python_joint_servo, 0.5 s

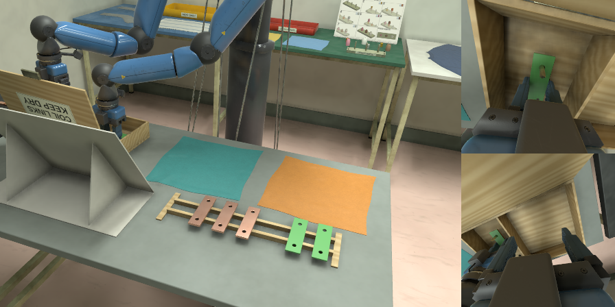R joints 12 16 94 0 -111 -12, 517 -312 145, 0 0 -100, 0 -100 0, 94. L joints -46 29 51 0 -81 58, 442 -156 22, 0 0 -100, 22 -98 0, 35. Torso joints 766. Base. Camera 1152 816 672, -71 -49 -51, -59 80 5
right.servo_j([0.217, 0.284, 1.646, 0.000, -1.930, -0.217])
right.gripper.move(0.094)
left.servo_j([-0.799, 0.515, 0.897, -0.001, -1.413, 1.020])
left.gripper.move(0.035)
torso.move(0.766)
base.move(0.000, 0.000, 0.000)

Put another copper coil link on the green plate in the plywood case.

right.servo_j([0.217, 0.284, 1.647, 0.000, -1.930, -0.217])
left.servo_j([-0.799, 0.502, 0.956, -0.001, -1.459, 1.020])
left.gripper.move(0.054)
